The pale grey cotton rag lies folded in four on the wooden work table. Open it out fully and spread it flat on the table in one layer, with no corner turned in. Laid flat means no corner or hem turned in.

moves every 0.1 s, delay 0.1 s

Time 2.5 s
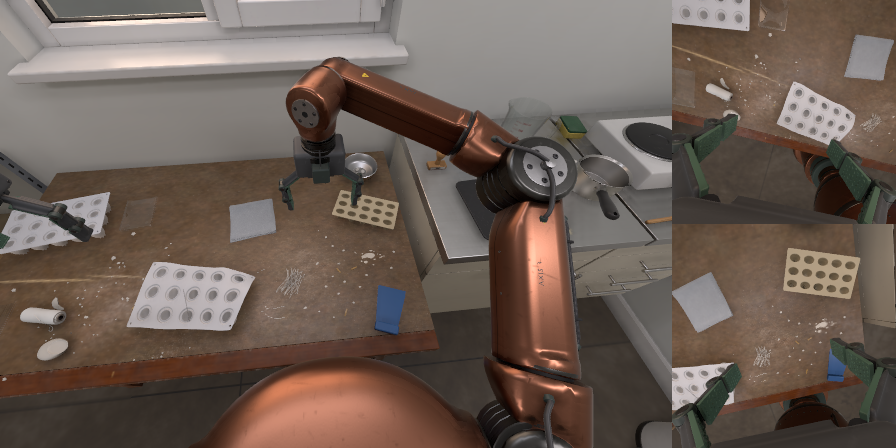C557 R493628348500600500600500509138e574578321 L366608313500600500600500509138e362563226

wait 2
L499500499
L496501499501501499500
L492503499502502498500e496505496
L488504498502503498500e495507494
L485506498503504497500e493509493
L482508498503505496500e491513492
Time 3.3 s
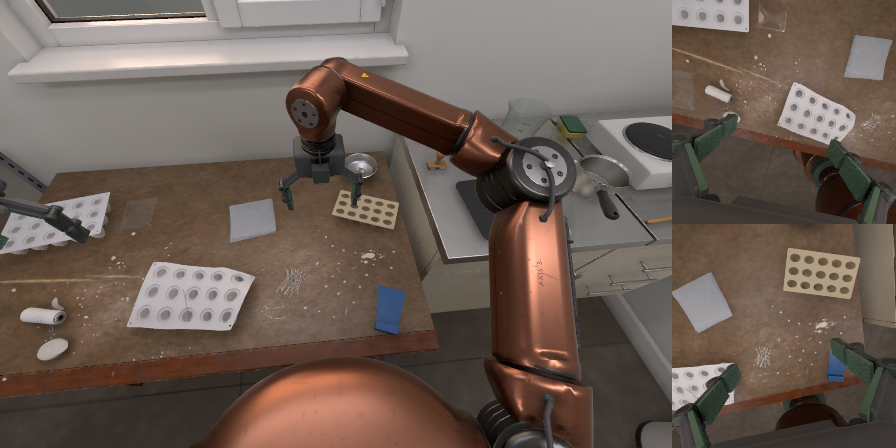C557 R493628348500600500600500509138e574578321 L364609313502600502600498508138e361564225

L479512499504506495500e489516492
L478515500505508495500e488519493
L478519501505509495500e487522494
L479522503505511494500e487525496
R501499499 L480526506506513494500e486527499
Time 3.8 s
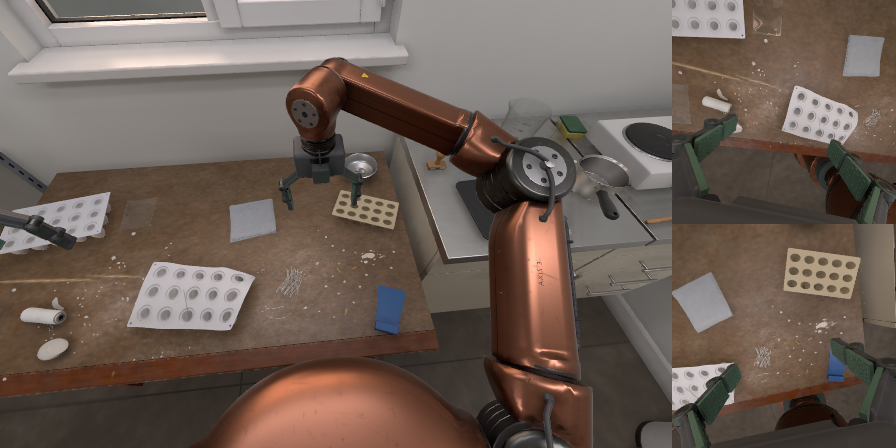C557 R493628348500600500600500509138e574578321 L356614312509599507600492498138e357571222

L482530509506514494500e486529502
L486533513506516494500e486532506
L491536517506517494500e487533511
L496538522507520494500e489531515
L501541526507522495500e490532520
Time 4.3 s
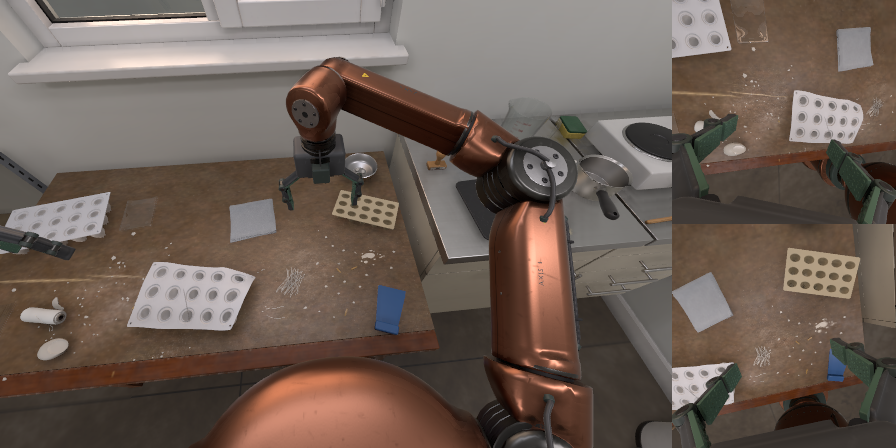C557 R493628348500600500600500509138e574578322 L349625316519597512596484479138e351582223

L507540529507523496500e493528522
L513538532507523497500e495526527
L518536535507524498500e497523532
L523534537507525499500e500519533
R500500500 L526530538507526500500e502517537
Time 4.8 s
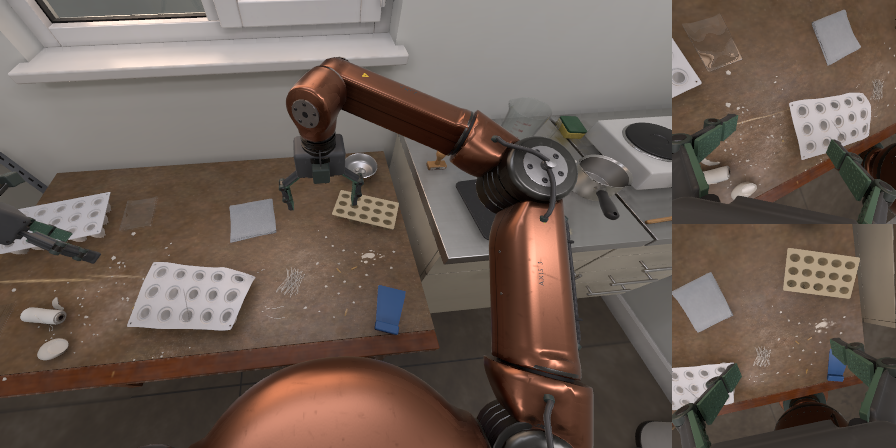C557 R493628348500600500600500509138e574578321 L351641327529595513583481448138e348594232

L528527537507526501500e504512538
L530522537506526502500
L530519536506525504500
L530515534506524504500
L529512532506522505500e510496532
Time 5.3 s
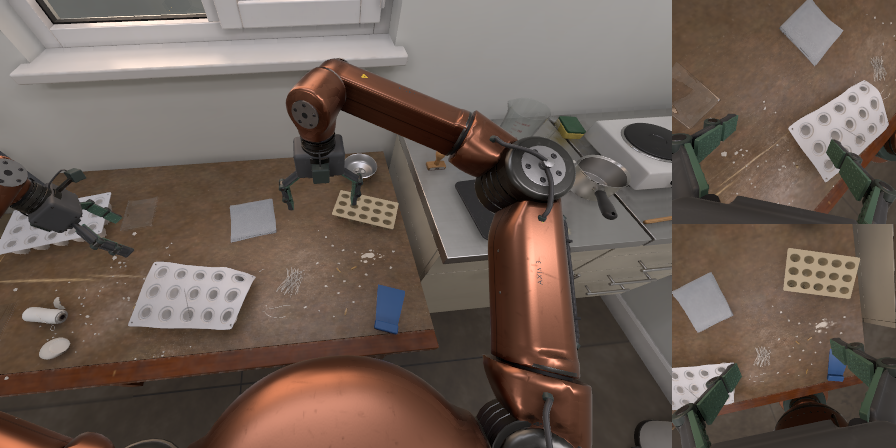C557 R493629349500600500600500509138e574579322 L362653343533594509560487421138e350602249

L527508529505521505500e512482529
L524505525505519505500e512479525
L520502521504517505500e511485522
L517502517504515504500e510489520
L514501515503512504500e509492517
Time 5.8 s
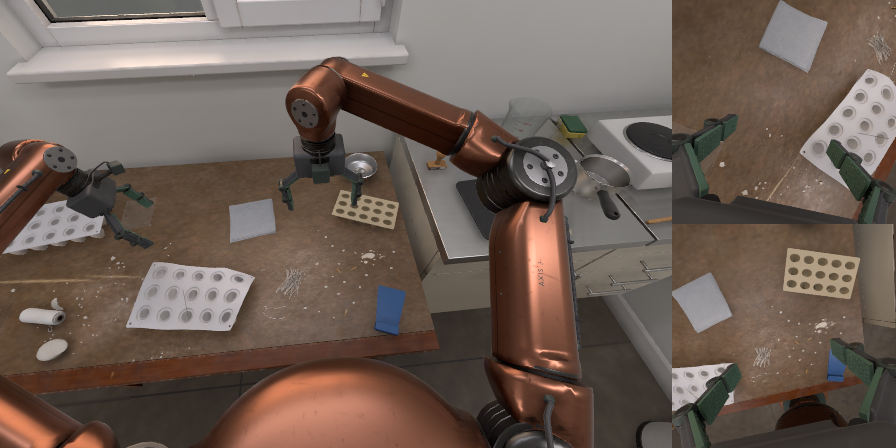C557 R493628348500600500600500509138e574578321 L372655353529596506535496406138e354598260

L512500512502509503500e507494513
L508499508502507503500e505496509
L504499505
L502499503
hold
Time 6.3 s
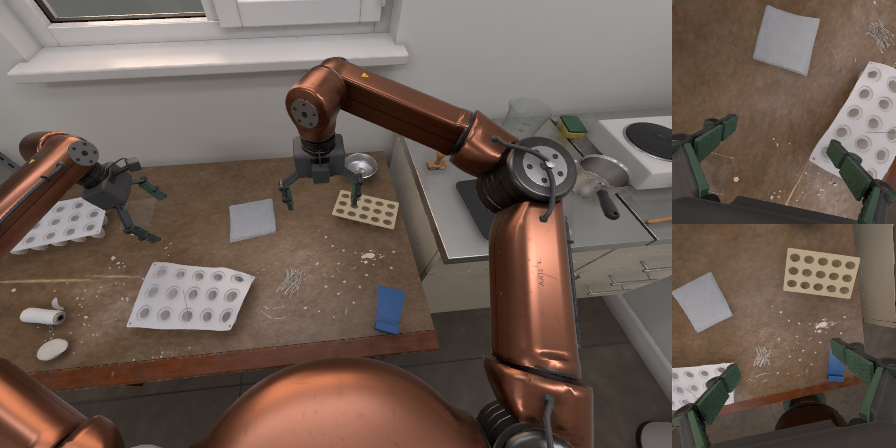C557 R493628348500600500600500509138e574578321 L376656358526596506523500403138e357596265

hold
R486504503501499500469 L501500499500500500469
R469509506503499501460 L501500499500500500460
R451516510505498501460 L500500499500500500460
R441520512506497501460 L499500500500500500460
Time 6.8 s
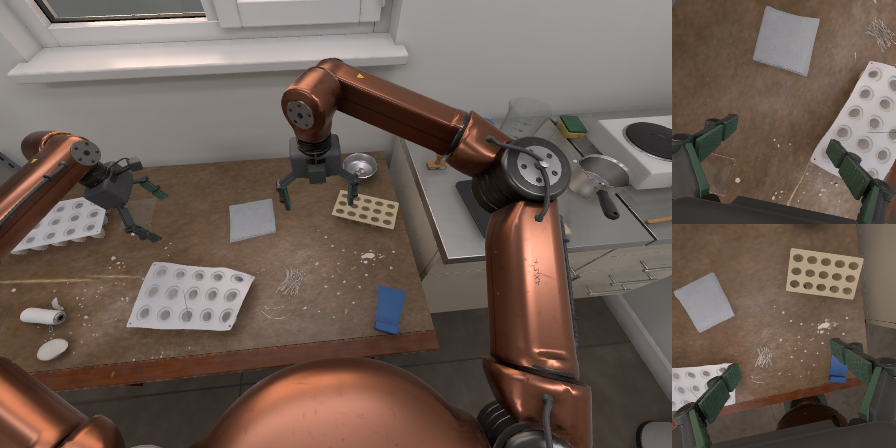C557 R489629349500600501600500510134e570579322 L377656358525597506522500402134e357596265

R436524513507497501460 L500499500500500500460
R434527513507497502460 L501499500500500500460
R434530513507497502460 L501499500500500500460
R435532513507496502460 L500500499500500500460
R436535513508496502460 L500500499500500500460
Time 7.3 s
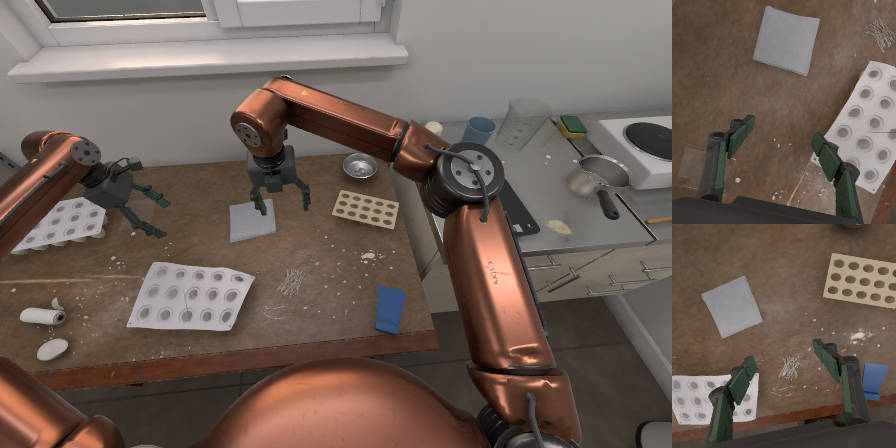C557 R468637354499600507599500513095e548583323 L377656358525597506522500402096e357596265

R437537513508497502460 L500500499500500500460
R440541512508497502460 L500499500500500500460
R443545512508497502462 L501499500500500500461
R447550511507497502500
R452553510507497502500
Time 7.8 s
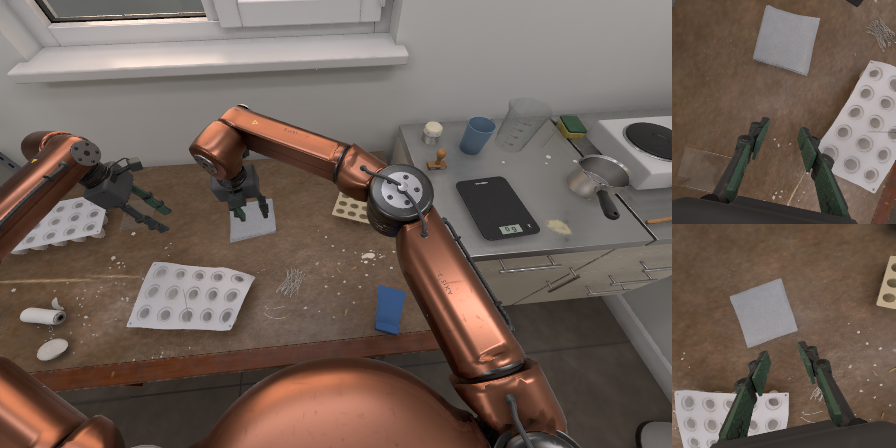C557 R441653359497599517598500518045e525591319 L377656358525597506522500402046e358596265

R459553508507497502500
R468547506506497501500
R479533504505498501500
R489518503
R496507501
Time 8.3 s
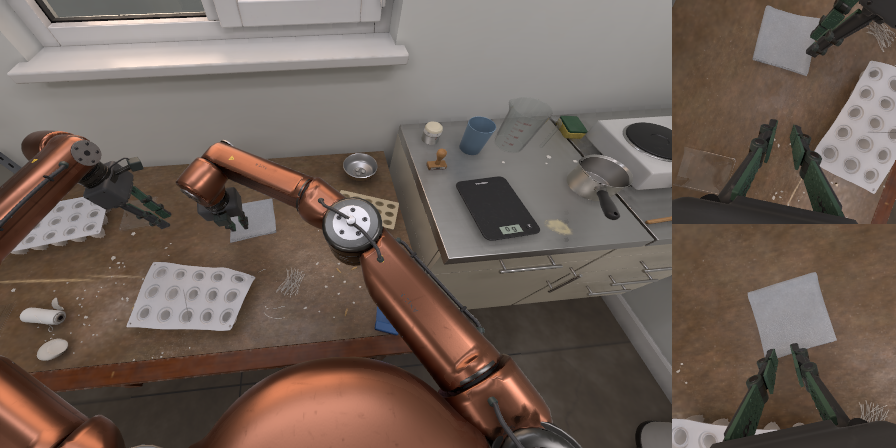C557 R425673362495597524598500521025e508603312 L377656358525597506522500402025e358596265

hold
hold
hold
R498513509500498500500
R496525516500496500500
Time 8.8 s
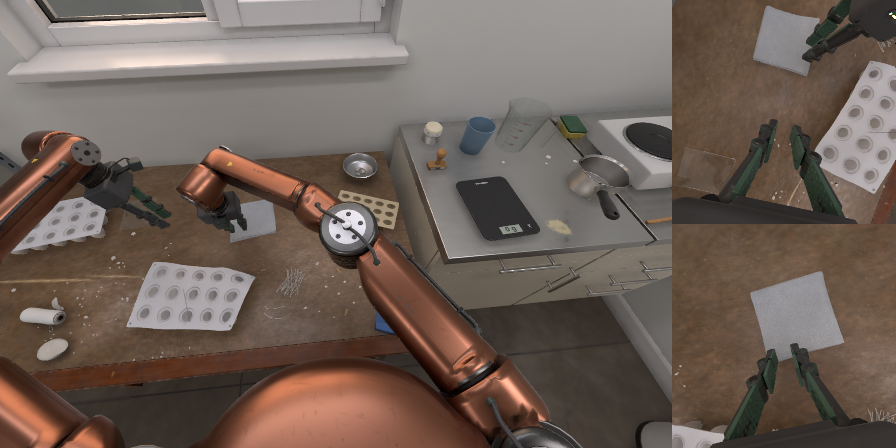C557 R424675363494597526598500522025e507605311 L377656358525597506522500402025e358596265

R496531517
R497526512 L500500500
R499518507
R500510504
hold
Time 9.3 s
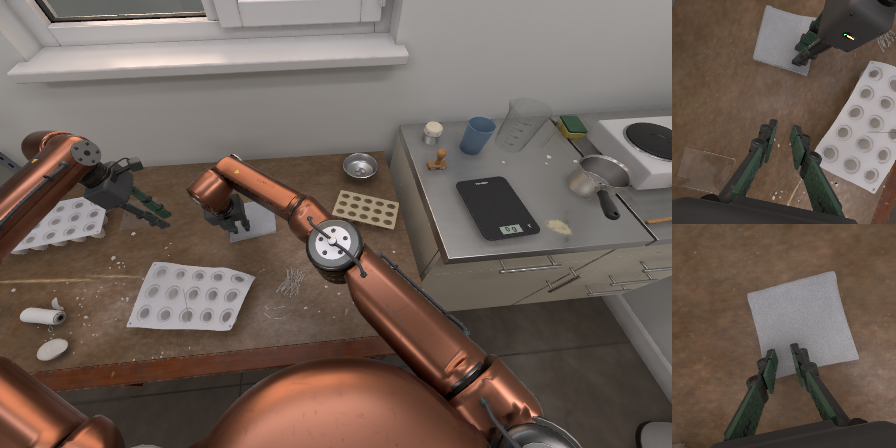C557 R423684368494597525597500525025e501612307 L377656358525597506522500402025e358596265

R500504501
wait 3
R500502501
R501501501500500500490
R501501500500500500490
R501501500500500500490
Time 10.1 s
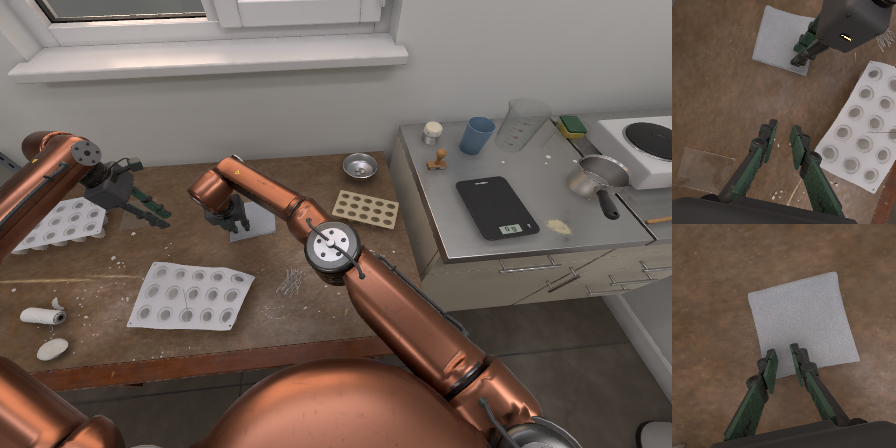C557 R422684368493597525597500525025e501613307 L377656358525597506522500402025e358596265

hold
hold
hold
hold
R501501500500500500490
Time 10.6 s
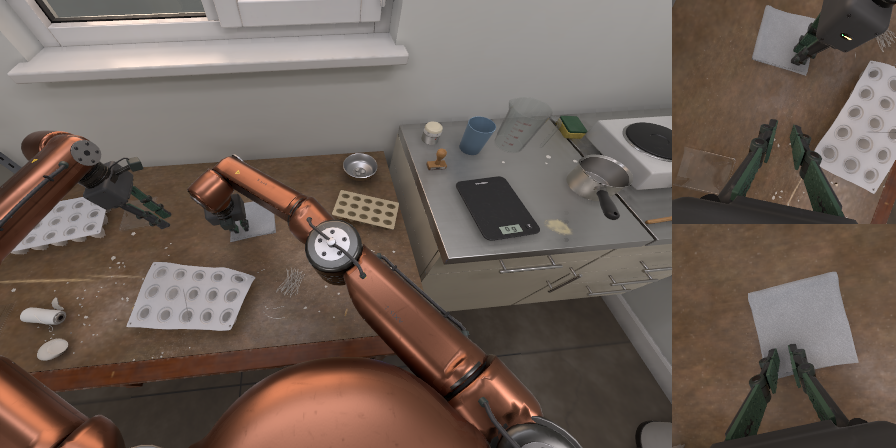C557 R422684368493597525597500525016e501613307 L377656358525597506522500402025e358596265

R501500500500500500492
R501500500500500500494
hold
hold
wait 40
R504490505499504505500 L510502502
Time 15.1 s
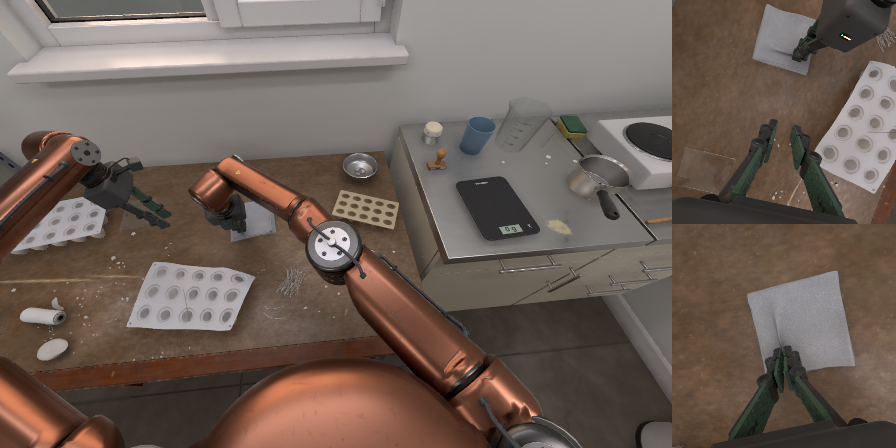C557 R423685368493597525597500525002e501613307 L377656358525597506522500402025e358596265

R508480511497508510500 L521505504
R514471520494512516500 L535509506500499500500
R518468525492515521500 L545513508
R521470530490517524500 L552518509500498500500
R523475532488518525500 L556523511e509507518
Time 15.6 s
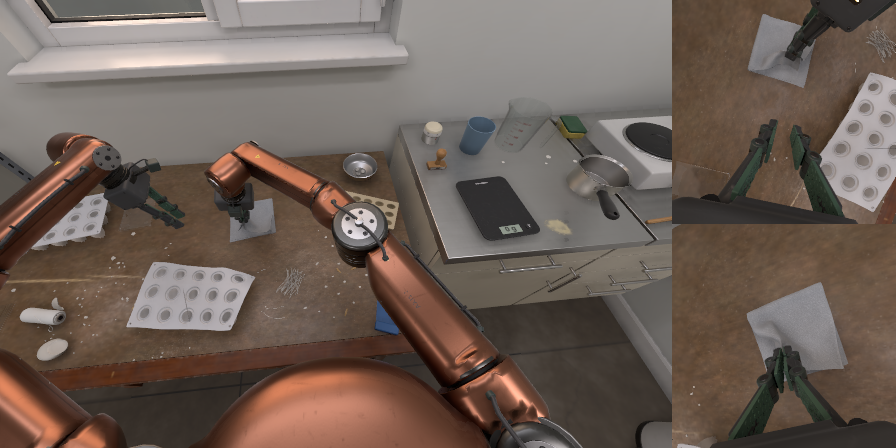C557 R427676375480596521598518512002e512610315 L387659360525597506523500403025e358597267

R524482535487518525500 L558528511
R524486535486517524500 L557531511500499499500
R522490533487515522500 L552531509
R519494528488513518500 L544529507500498499500
R513497519492509512500 L530520505
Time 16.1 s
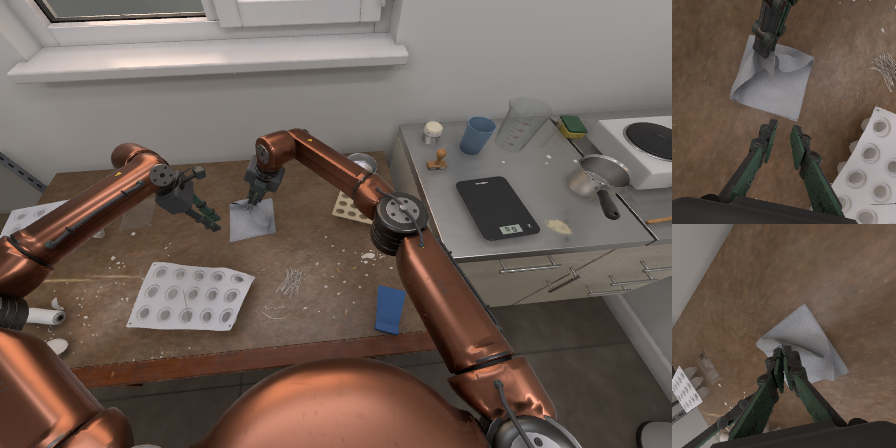C557 R435670387454588513586548484002e532614323 L409670364525597506524499403025e363601275

hold
hold
R501499501
hold
hold
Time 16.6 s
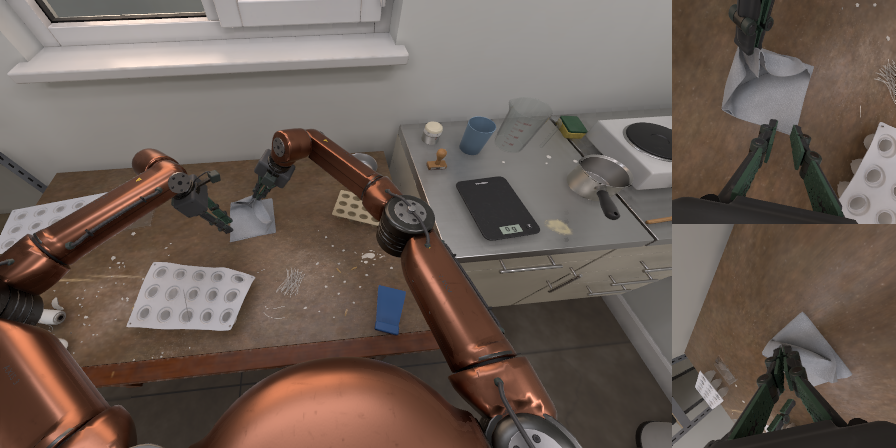C557 R438669391448585511581553476002e536617325 L415674365525597506526500403025e364604278

L508513502
L515525504
L516530504
L512526503e506509509
L507517502
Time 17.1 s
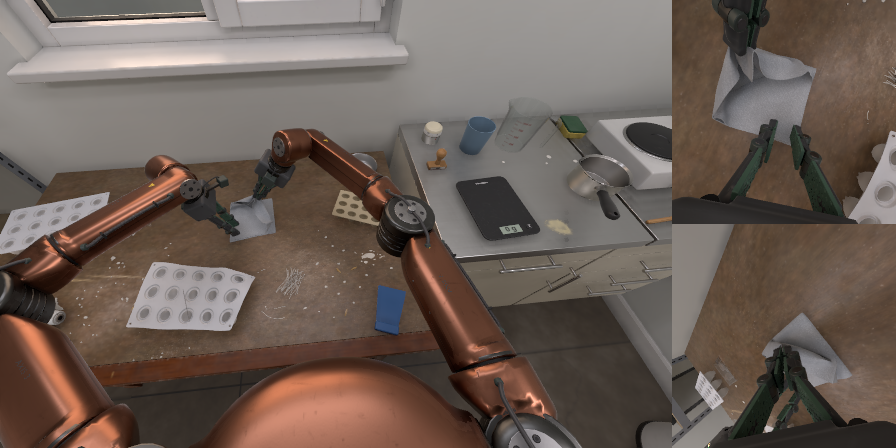C557 R438669391448585511581553476002e536617324 L418681366526596506526499403025e366607280

L504511500
hold
hold
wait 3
L501501499500501500490
L501501499500501500490
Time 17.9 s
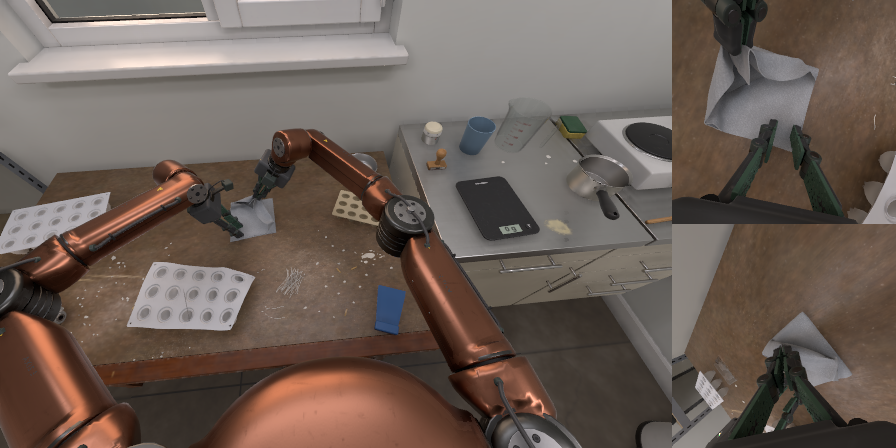C557 R438670391448585511581553477002e536617325 L420684367525596507526500403025e367608282

L501501500500500500490
L500501500500500500490
L500500500500500500492
L500500499500500500494
L500500499
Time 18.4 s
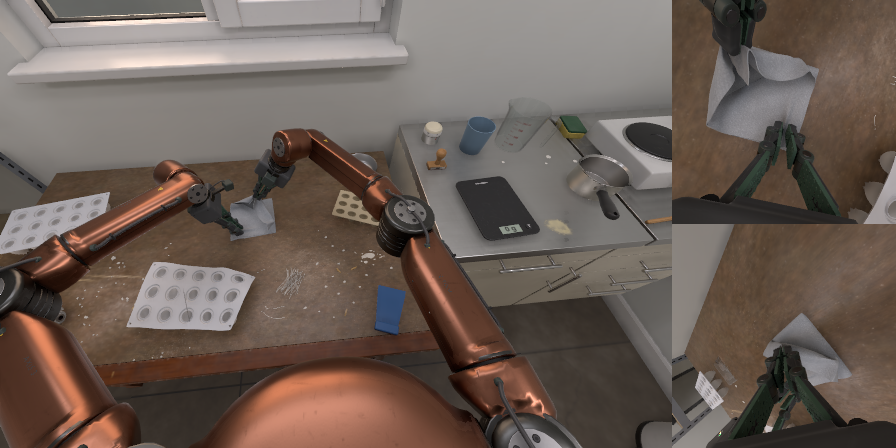C557 R438670391448585511581553476002e536617325 L420685367526596506525500403006e367608282

hold
hold
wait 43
R504489502501501501500 L497486500499500501500
R507478505501501502500 L494472501498500501500
R512466509503502503500 L492456504497500500500
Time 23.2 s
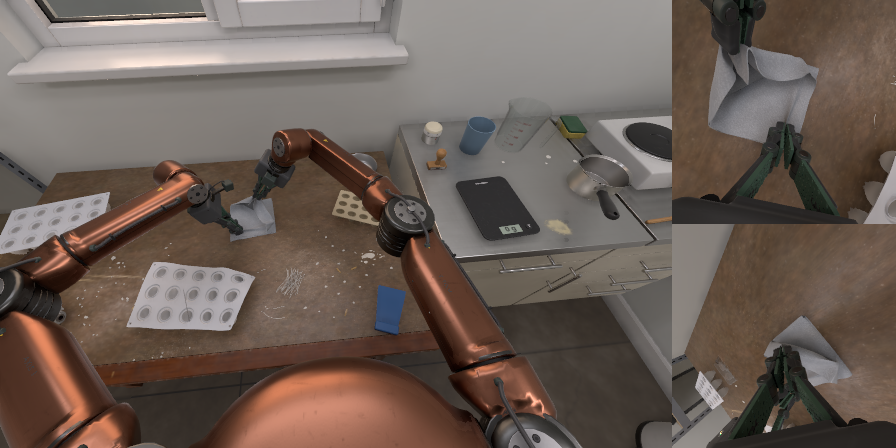C557 R438669391448584511581553476002e536617325 L420684367525597506525499403002e367608282

R516459512503503504500 L491447507497501500500
R519455516505504505500 L491442512
R522453519505505505500 L493440516e513476511
R526453523506505506500 L496439524501500501500
R530454528507506506500 L497438532504499502500
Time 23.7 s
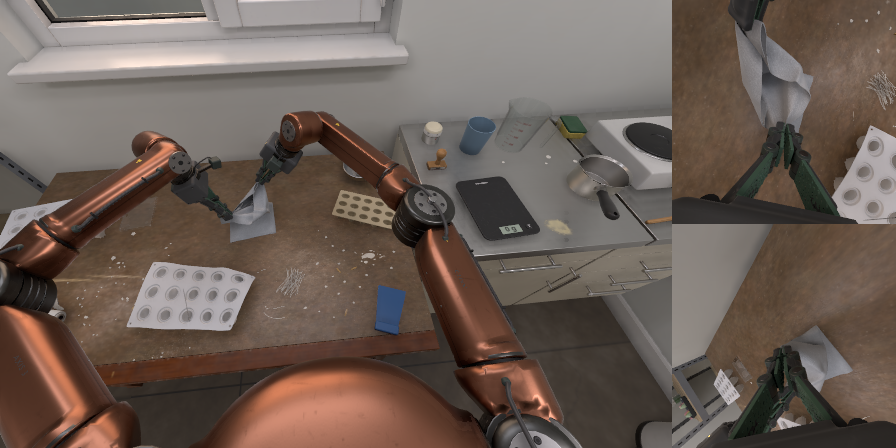C557 R444654397444581518577559476002e545610327 L416665370525597503525497403002e369601284

R532456532509506507500 L498441541508499502500
R533458535509506507500 L498444547511498503500
R533461536510506506500 L498448552514498503500
R532463538510507506500 L499451556516498504500e529483522
R531465540510507506500 L501455560519498504500e527485518
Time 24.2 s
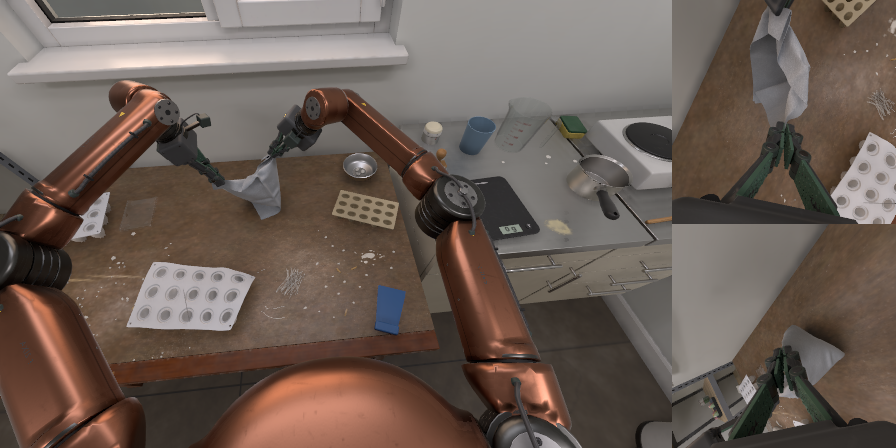C557 R456637409439573531570568477002e557605328 L415642386523596513526507404002e379594292

R530467541510506505500 L503458563523497504500e522487514
R529470542510506505500 L507462566527496503500
R527472541510506504500 L509464567531496503500
R525474541510506504500 L512466568534496503500
R524477537508506503500 L514470563533497503500
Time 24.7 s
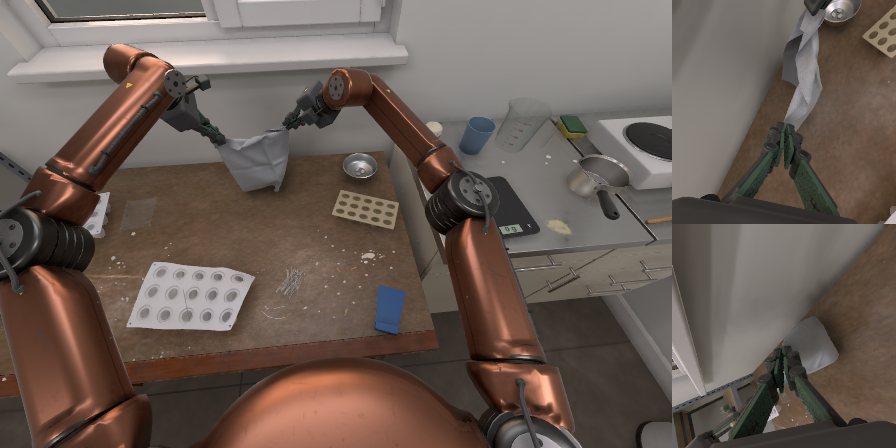C557 R467625423438565544564575481002e560603328 L416627408518591538529532410002e388589298

R519491515500504500500 L513485535517499501500
R513507489490501497500 L511503502498500500500
R509522465481497493500 L508518472482502499500
R507530450475495491500 L507528454473503499500e512493506
R506536444471493489500 L507536445469503499500e511494505
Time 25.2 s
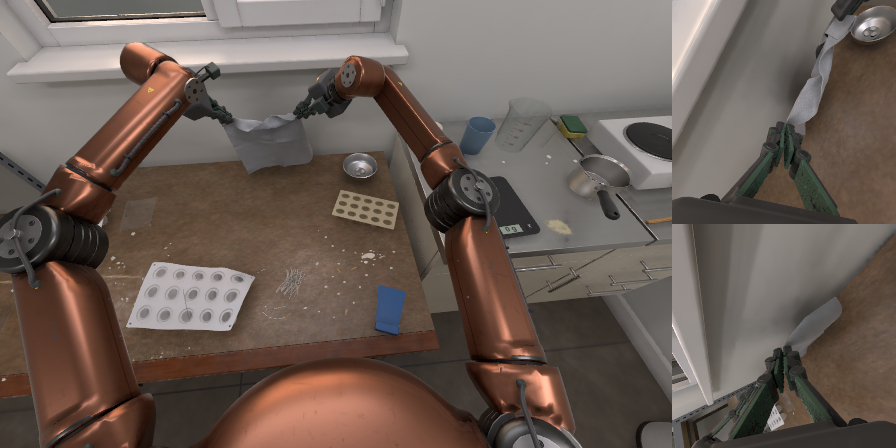C557 R475622429440566545563574476002e560600327 L421621422515582556530550419002e391591301

R506541442469493489500 L505540442469503499500
R506544441472493490500 L505543441470503499500
R506546440477495492500 L504546441471503499500
R507548442485497495500 L505548444472503498500
R507549445 L505549447473503498500
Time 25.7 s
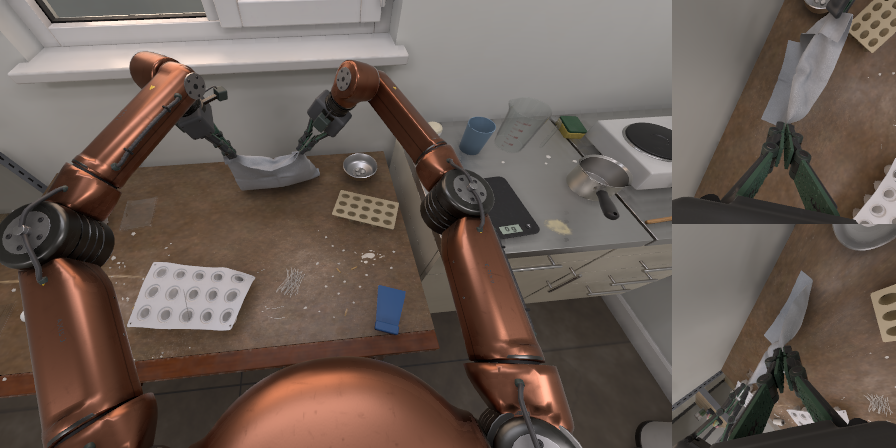C557 R477638407447584513574553458002e559602328 L423637401518596519527514405002e393591302

R507551446496499501500 L505550449475502498500e499518503
R507551447499500503500 L504551450477502499500
R507551447500500504500 L504551451480502499500
R507550447500500504500 L504550452484502500500
R507547449 L503546454489501500500
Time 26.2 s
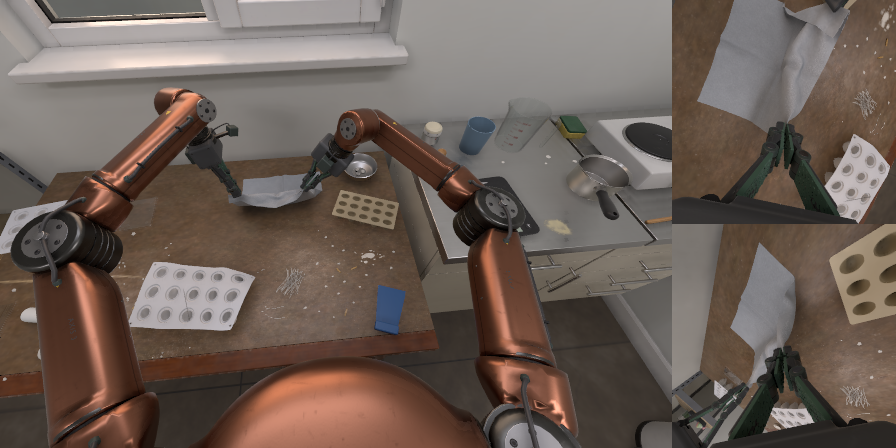C557 R479658387447584508574551456002e580614326 L425657381520597487524482404002e391599302

R506542452499500503500 L503541455493501500500
R505537455 L503537457e470511479
R505534457e526515489 L504534458
R505530461500499501500e522511490 L503530462498500500500
R504525466500499501500 L503525466
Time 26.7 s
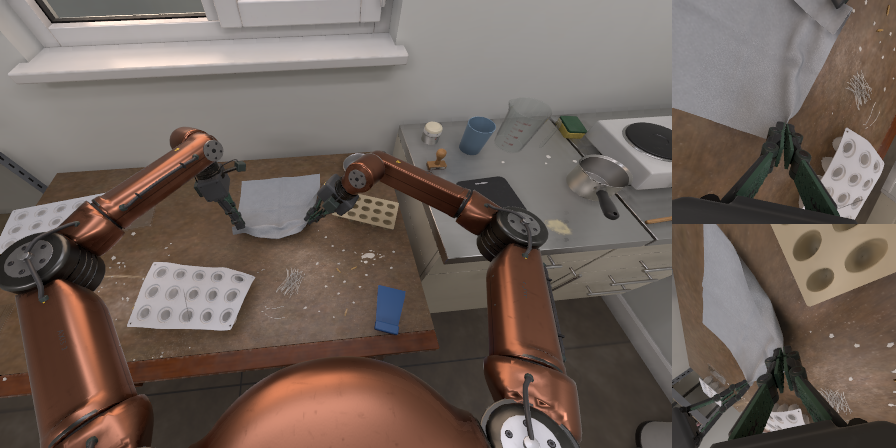C557 R481675368444583509572553455002e595624321 L426674363519595477523473406002e380605295

R503517477 L502516477
L501508487
hold
hold
hold
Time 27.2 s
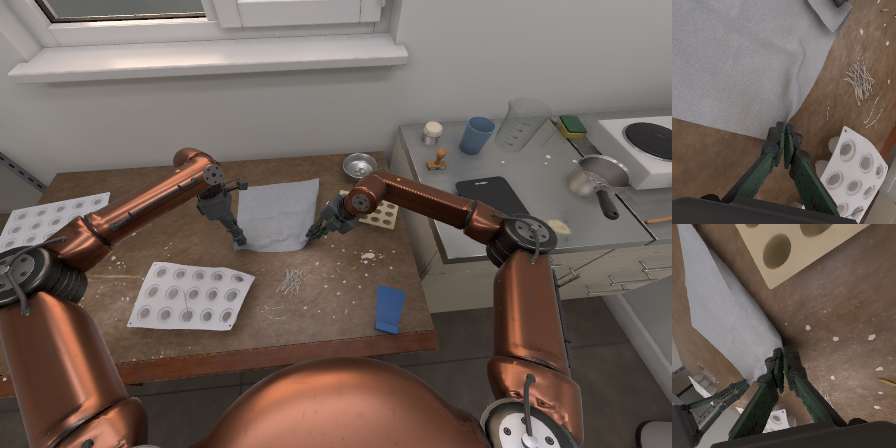C557 R482681360443582508572554456002e599626319 L426680355519595476523472407002e375607291

hold
R500500500500500500512
hold
hold
hold
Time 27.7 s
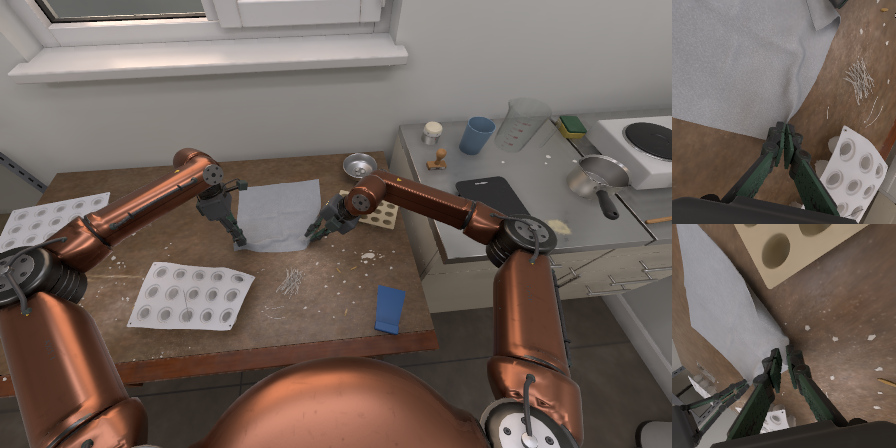C557 R482682360443582508572554456014e599626319 L426680355519595476523472407002e375607291

R500494499499500497500 L498500499
R500485498499500491500 L494500498
R499479498498500483500 L489500497
R497479499497500475500 L486499496
R490484503496500470500 L487499496500500500514
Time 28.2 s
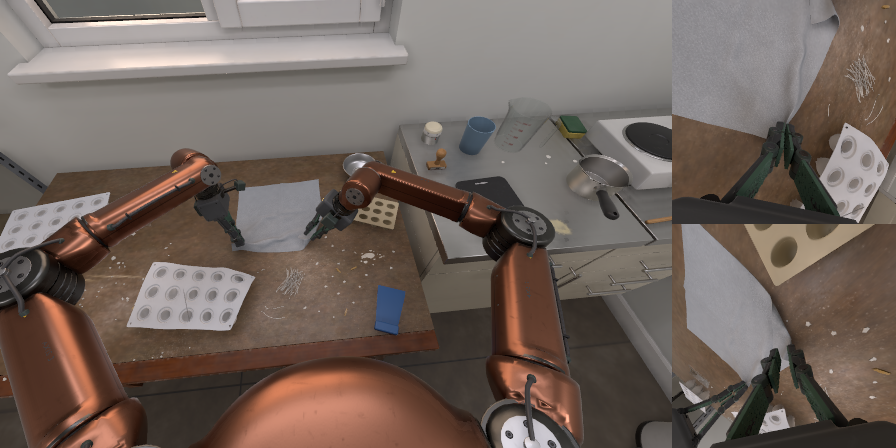C557 R482678359452588507577545455014e596622321 L424680354519595476523472407002e374607290

R480490510496500467500 L491500497
R471494516496500468500 L494492498500500500522
R465496519497501471500 L495478498
R469497516498501477500 L488464498500500500521
R479498509 L476455498
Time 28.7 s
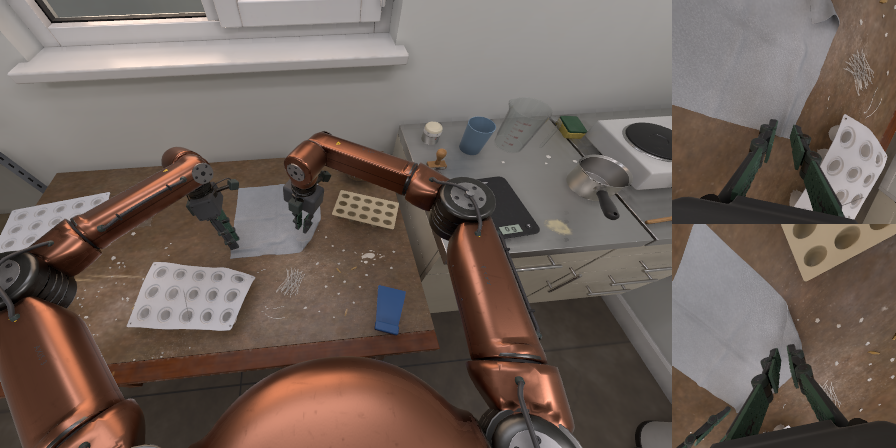C557 R473675364491600500588508453014e563608328 L421677353520595476523472407027e372606288

L466453498500500500520
L461454498
L465460498500500500516e494482490
R500500500 L471467499e496485492
L479477499e498488495
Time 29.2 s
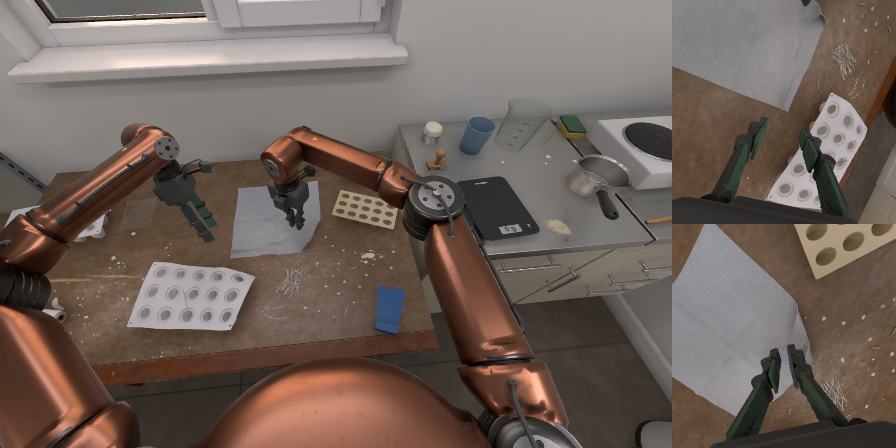C557 R470674366500600500588500453014e547605327 L408660353520595476523472407057e369599283

hold
L495494499
hold
hold
hold
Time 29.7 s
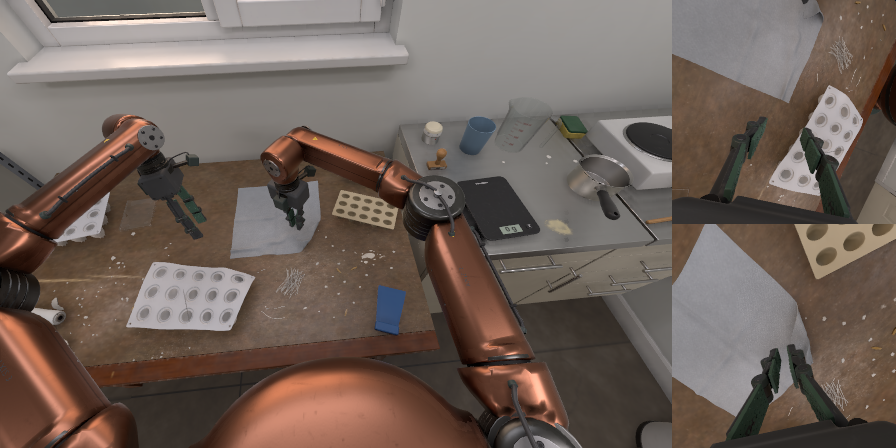C557 R470674366500600500588500453014e547605327 L404655352520595476523472407059e368596282

hold
R489502495500497499500
R479507492500495499500
R474516489499494499500
R477524491500495499500
R485526494500496500500
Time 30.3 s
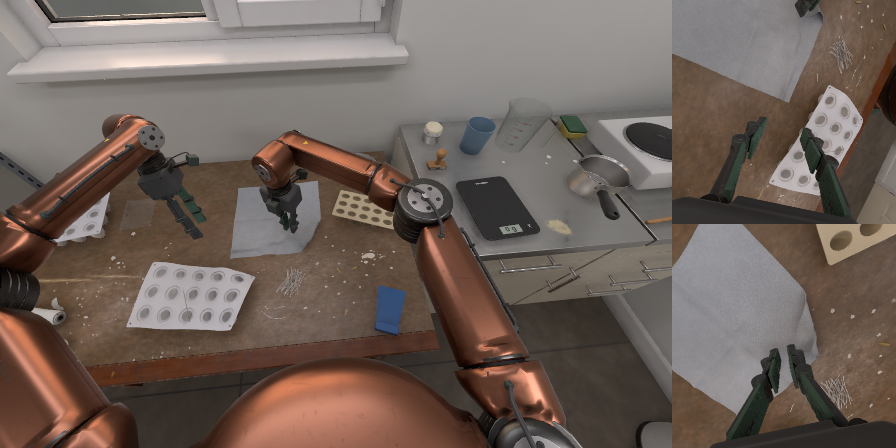C557 R464677364501600500590499457014e543606326 L404655352520595476523472407059e369596282

R493524497500498500500
R497518498
R500513499
R503507498
R506503497500500500513
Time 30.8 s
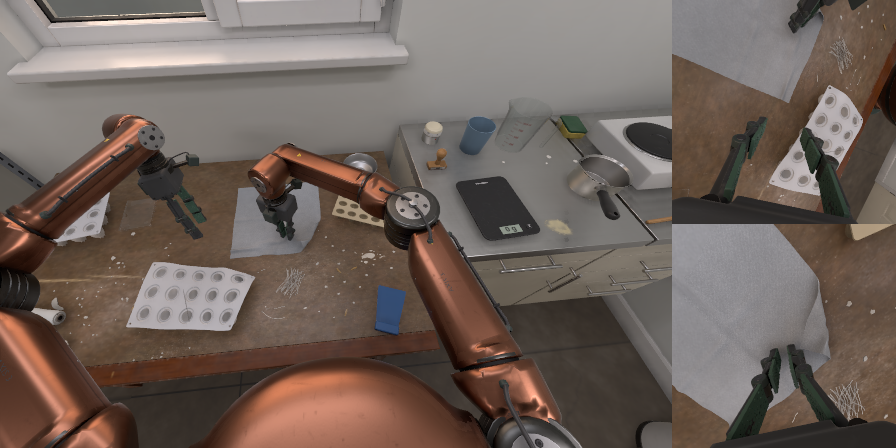C557 R461685363501600499591498459014e538611325 L404655352520595476523472407060e368596282

R509500496
R510500496500500500526
R510500496
R510501496500500500526
R510502496
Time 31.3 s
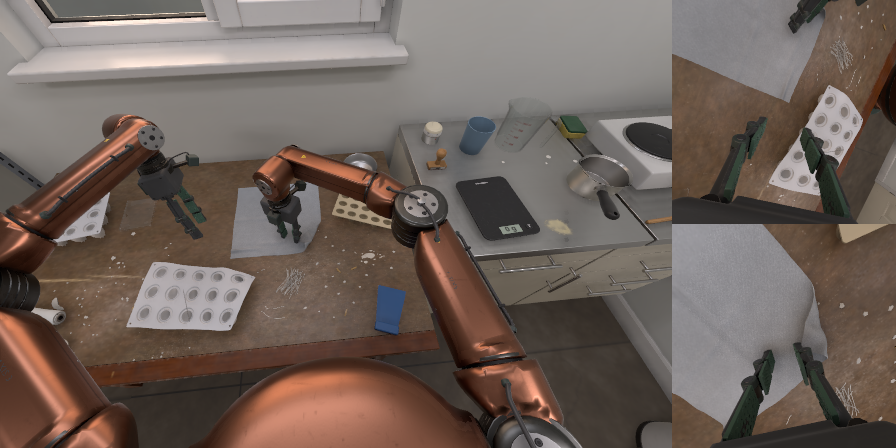C557 R464685361501600500591499459040e542611326 L404655352520595476523472407060e368596282

R510502496500500500522
R508501496
R508500496
R511497495
R517495492
